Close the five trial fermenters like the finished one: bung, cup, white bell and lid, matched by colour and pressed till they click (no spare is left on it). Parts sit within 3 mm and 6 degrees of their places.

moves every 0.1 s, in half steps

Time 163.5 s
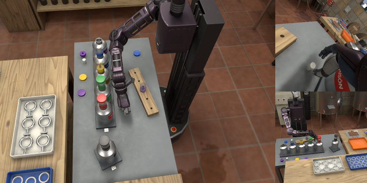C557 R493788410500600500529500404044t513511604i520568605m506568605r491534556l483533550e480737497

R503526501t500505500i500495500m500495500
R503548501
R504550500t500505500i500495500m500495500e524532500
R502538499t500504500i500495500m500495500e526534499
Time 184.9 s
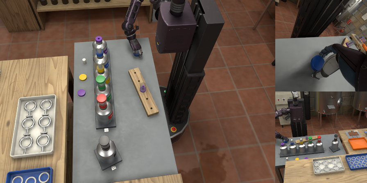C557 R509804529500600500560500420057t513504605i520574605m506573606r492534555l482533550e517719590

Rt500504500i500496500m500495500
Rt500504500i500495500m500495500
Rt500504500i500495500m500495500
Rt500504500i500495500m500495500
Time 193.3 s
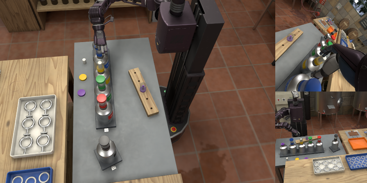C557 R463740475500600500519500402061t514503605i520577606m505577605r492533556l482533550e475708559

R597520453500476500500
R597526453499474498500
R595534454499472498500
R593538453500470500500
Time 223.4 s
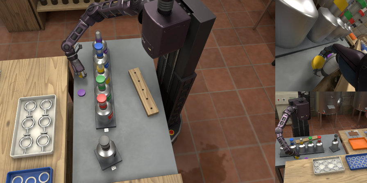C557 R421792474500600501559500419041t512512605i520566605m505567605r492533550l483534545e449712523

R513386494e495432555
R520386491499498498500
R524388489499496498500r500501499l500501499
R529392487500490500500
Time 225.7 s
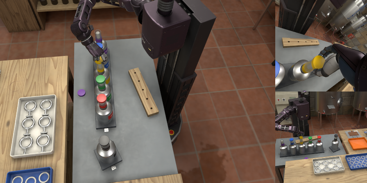C557 R455742460497600494583500445041t512512604i521566605m505567605r491536547l482535543e448690536

R504518505482500513500
R501508497
R498506492504500498500
R497506493510500493500
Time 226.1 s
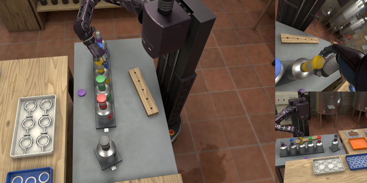C557 R455745460494599491583500445041t513512604i521566605m505567605r491536547l482535543e450691538

R497508495515500491500
R501508497517500490500
R501506497512500492500
hold
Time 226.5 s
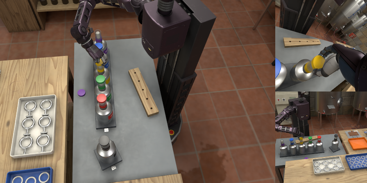C557 R455746460500600500583500445041t513512604i521566605m505567605r491536547l482535543e447692534

hold
hold
Rt500511499i499494499m500495499
Rt501500500i500500501m500499500
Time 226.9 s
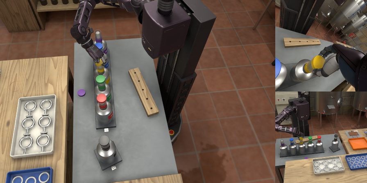C557 R455746460500600500583500445042t513512604i521566605m505567605r491536547l482535543e447693534

Rt500498500i500502500m500502500
Rt500496500i500504500m500504500
Rt499493500i500508500m500508500r500500501l500500501
Ri500506500m500506500r500499505l501497503
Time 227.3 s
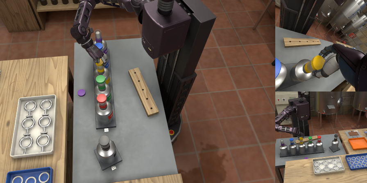C557 R455746460500600500583500445054t513506605i521572606m505573606r491535547l482535543e447693534

Rt500497500i499503500m500503500r500499504l500499503
Rl501498503
R502490499t500501500r500498503l500500504
R502472499
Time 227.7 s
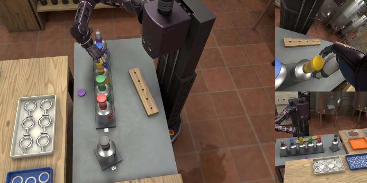C557 R455745460500600500583500445057t513504605i520574606m505575606r492533552l482533548e447692534

R516470488r500499503l500500503
R542486467
R549506462
R531520477r500501501
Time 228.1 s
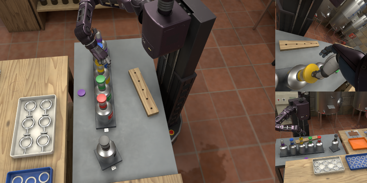C557 R461743455500600500583500445057t513505605i520574606m505575606r492533555l482533550e446693531

R510526493
R503524501
R501526502
Rt500503501
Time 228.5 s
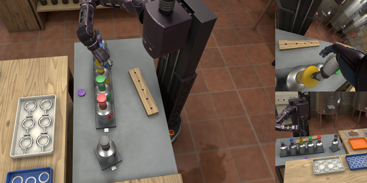C557 R463744455497600501583503445060t512501604i520574606m505575606r492534555l482533550e445694530

Rt501505501
R494524501
Rt502506501e503506503
Rt502507501
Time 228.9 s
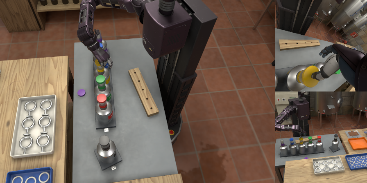C557 R462744455496600502583504445059t512502604i520574606m505575606r492534555l482533550e445693530

hold
R496520502t501500502i500507500m500506500
R496500502t501499502
R496480502t502498501
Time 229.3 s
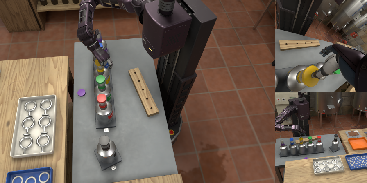C557 R462743455498600501583503445065t512502606i520580606m505580606r492534555l482533550e445693530

R497464499t502496500
R501458497t500497499
R505466497t499497499
R504478498
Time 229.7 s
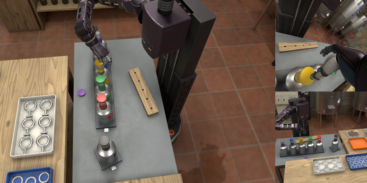C557 R462736455500600500583500445069t513498605i520581606m505580606r492534555l482533550e445691531

hold
R499496498
hold
hold
hold
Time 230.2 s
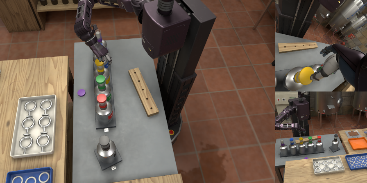C557 R462735455500600500583500445070t513498605i520581606m505580606r492534555l482533550e445690531

hold
hold
R504502498
hold
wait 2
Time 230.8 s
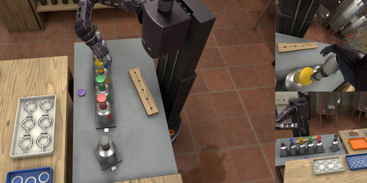C557 R462735455500600500583500445070t513498605i520581606m505580606r492534555l482533550e445690531

B501503496
B505513484
B511527468
R502500490 B517539453
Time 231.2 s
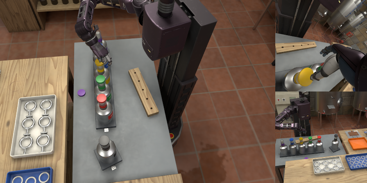C557 R462735453500600500579500439070t513498605i520581606m505580606r492534555l482533550e448690529

B521548442
B523553436
B523553436
B522549440
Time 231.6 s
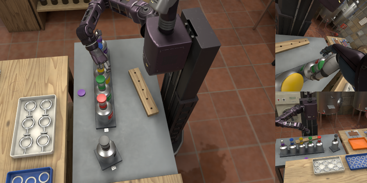C557 R462735443500600500567500425070t513498605i520581606m505580606r492534555l482533550e463690522

B519541450
B514530462
B507517479
hold
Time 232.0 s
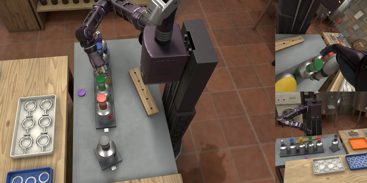C557 R460736438500600500559500419070t513498605i520581606m505580606r492534555l482533550e471690516

hold
hold
hold
hold
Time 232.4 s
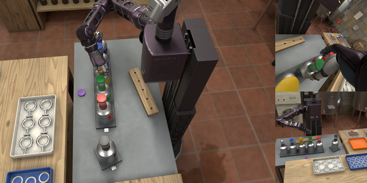C557 R461736440500600500559500419070t513498605i520581606m505580606r492534555l482533550e471690516

R485484496
R464472503500502500500
R434484509500504500500e482478489
R413508512500506500500e474474481
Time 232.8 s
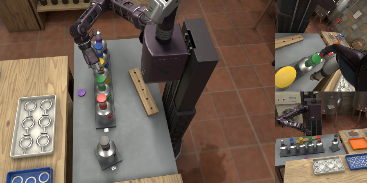C557 R451733441500600500558500418070t513498605i520581606m505580606r492534555l482533550e469688515

R406536511500506500500e470490474
R412558510501506502500
R425576508501506502500
R438586509501508502500
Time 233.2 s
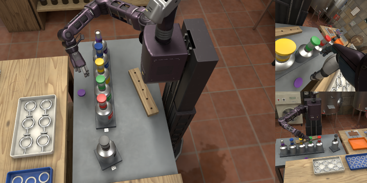C557 R433745443501600500554499416070t513498605i520581606m505580606r492534555l482533550e463689509

R450596506501508502500
R460602505501508502500
R469606504501508502500e488546464
R477606502501508502500
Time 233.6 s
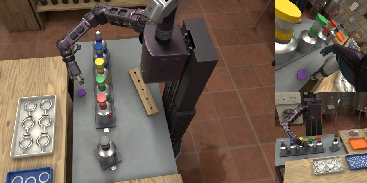C557 R425766444501600500549500413070t513498605i520581606m505580606r492534555l482533550e460699501

R482606499501506502500
R488606499501506502500
R493596499
R497584499501504502500
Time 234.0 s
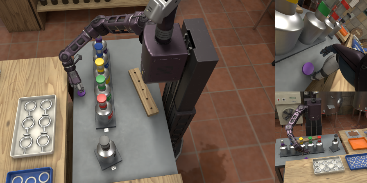C557 R422787444501600500546500411070t513498605i520581606m505580606r492534555l482533550e459711492

R500562500
R502542499501502502500
R501518497
R502506499
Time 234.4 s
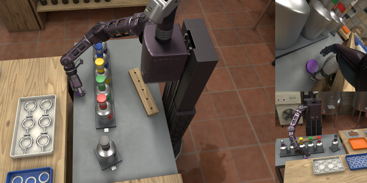C557 R422795444500600500545500411070t513498605i520581606m505580606r492534555l482533550e460716486

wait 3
R501498497
hold
hold
R502496499
hold
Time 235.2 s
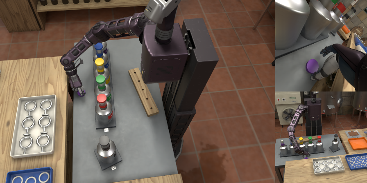C557 R422794445500600500545500411070t513498605i520581606m505580606r492534555l482533550e460716487

hold
hold
R501524497t500504500i500497500m500496500
R502548495
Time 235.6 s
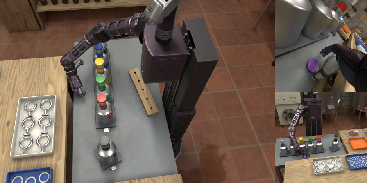C557 R422797445500600500545500411066t513500605i520579606m505579606r492534555l482533550e460717485

R502552495t500504500i500497500m500496500
R501540497500500500500t500504500i500497500m500496500
R502520499t500504500m500495500
Rt500504500i500497500m500495500
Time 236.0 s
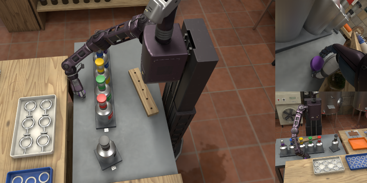C557 R422804444500600500545500411057t513504605i520576606m505573606r492534555l482533550e460722476

Rt500504500i500497500m500495500
Rt500504500m500495500
Rt500504500i500497500m501495500
Rt500504500i500497500m501494500
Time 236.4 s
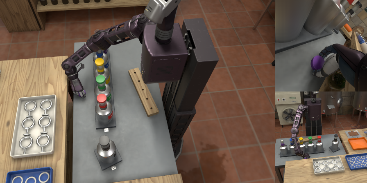C557 R422804444500600500545500411049t513508605i520572606m505567606r492534555l482533550e460722477

Rt500504500m500494500
Rt500499500i500497500m500500499
Ri500497500
Ri500497500
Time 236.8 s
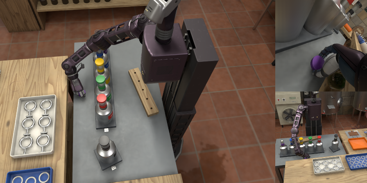C557 R422804444500600500545500411048t513508605i520569606m505567605r492534555l482533550e460722477

Ri500496500
Ri500495500
Ri500495500
Rt500502500i500499499
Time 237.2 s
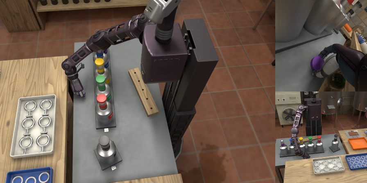C557 R422804444500600500545500411046t513507605i520565606m506567605r492534555l482533550e460722477

Rt500511499i500496499m500496499r500500499l500500499
Rt501519498i499493499m500492499r500500497l501500498
Rt501522496i499489498m499490498
Rt501520497l501500498
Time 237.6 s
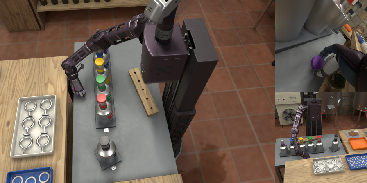C557 R422804444500600500545500411042t513511604i520565605m505566605r492534553l482533548e460722477

R502496499t501522496i499486497m500489497r500500498l500500498
R500476500500502500500r500500498
R499450507500506500500t502522496i499487498r500500498l500500498
R499422522500510500500r500500498e505452586
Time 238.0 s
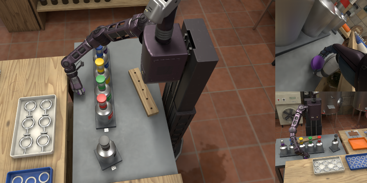C557 R422798445500600500542500409042t512510604i521564605m505565605r492533551l482533546e460720482

R500406538500514500500e511440596
R502404552500518500500r500501498l500501498e519440593
R502406561500520500500e527440587
R504410566499520498500
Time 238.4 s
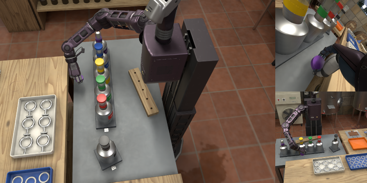C557 R421778457500600501530501405042t512510604i521564605m505565605r492534548l482534544e464707502

R508416569499522498500
R510420575500524500500t503522496r500501499l500501499
R515424579500524500500
R519426584500524500500
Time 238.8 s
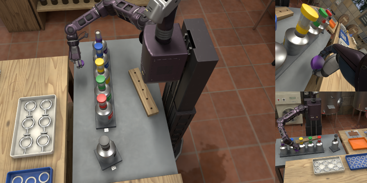C557 R423762473500600500514500401042t513510604i521564605m505565605r492535548l482535543e473697516

R523430584500524500500
R528436584500524500500r499501499
R533438586499524498500
R539444588499522498500
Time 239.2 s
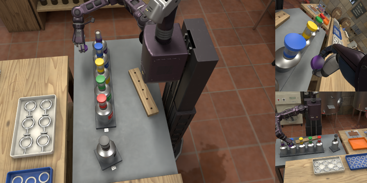C557 R429749491500600500497500400042t514510605i521564605m505565605r491536547l482535543e487688527

R543450588500522500500
R551456587500520500500
R555462585500520500500
R556474578500516500500
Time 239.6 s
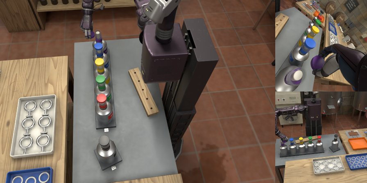C557 R439740509499600500482500402042t514510605i521564605m505565605r491536547l482535543e502679533

R552486564502512499500
R541498545501508497500
R526506528499506498500
R512506512
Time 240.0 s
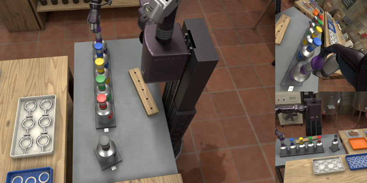C557 R447740518500600500477500403042t514510605i521564605m505565605r491536547l482535543e510674535

hold
R501500497502500499500
hold
hold
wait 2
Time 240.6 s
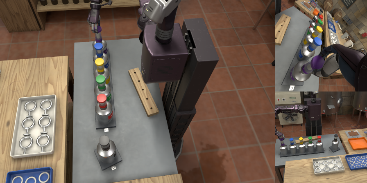C557 R447740518500600500477500403042t514510605i521564605m505565605r491536547l482535543e511674535

R503512497503500516500
R506522495506500528500
R505516496506500522500
R497508499
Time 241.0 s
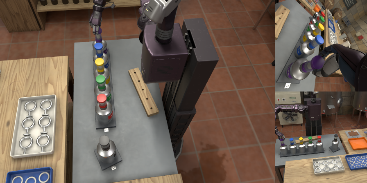C557 R447743518488599503477500403042t514510605i521564605m505565605r491536547l482535543e515672535

R494506501498500496500
R495508498498500490500
R497508497497500484500
R497508499497500479500
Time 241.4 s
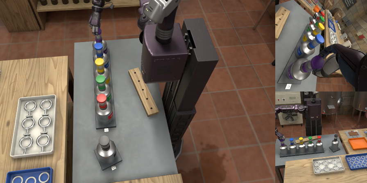C557 R447745518493600502477500403042t514510605i521564605m505565605r491536547l482535543e512674535

R499504498498500486500
R499500498499500494500
R501500497
Rt501522496i497487498
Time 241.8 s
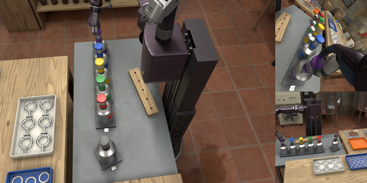C557 R446746518500600500477500403042t514510605i521564605m505565605r491536547l482535543e509676535

hold
hold
Rt500517497i499490498m500492498
Rt500506500i500496500m500497500
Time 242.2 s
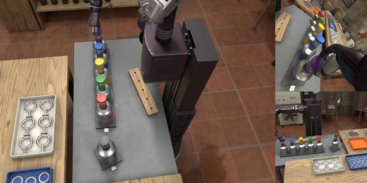C557 R447746518500600500477500403042t514510604i519565606m505565605r491536547l482535543e509676535

Rt500499500i501501500m500501500
Rt500497500i500503500m500503500
Rt500496500i500505500m500505500
Rt500494500i500509500m500508500r500499504l500499503
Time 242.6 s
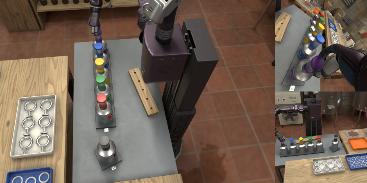C557 R447746518500600500477500403048t514507605i520568606m505568605r491536547l482535543e509676535

Rt499497500i500507500m500506500r500499503
Rt499499500i500504499r500498506l501498505
R501496497t499501500i500500499r500500503l500500503
R501480497r500500503
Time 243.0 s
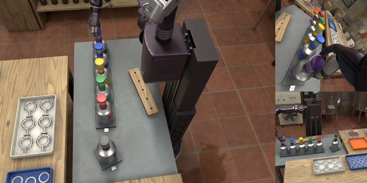C557 R447746518500600500477500403057t513504605i520574605m505574605r491534552l482533547e509676535

R498466492l500500501
R493476466r500500502
R486496441l501500501
R488516450l501500501
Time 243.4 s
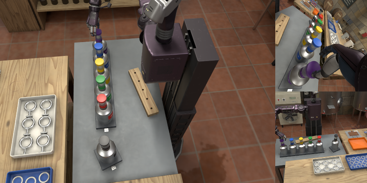C557 R445742512500600501477501403057t513504605i520574605m505574605r491534554l482533549e509675535

R494526478
R499526498r500499501
R503528501t499502500l500499501
Rt500503500
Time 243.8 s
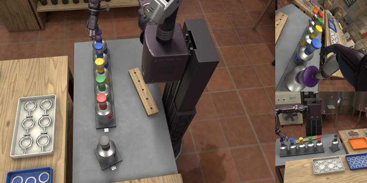C557 R445744509500600502476502403059t512502604i520574605m505574605r491534555l482533549e508676535

R499526503
Rt501504501
Rt501504501
Rt501505501
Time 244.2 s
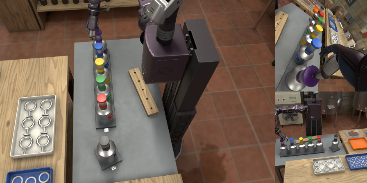C557 R445744510500600504476504403058t512503604i520574605m505574605r491534556l482532550e508676535

R499512503
R499490503
R510468502t501505501
R531452501t500502500e543480507
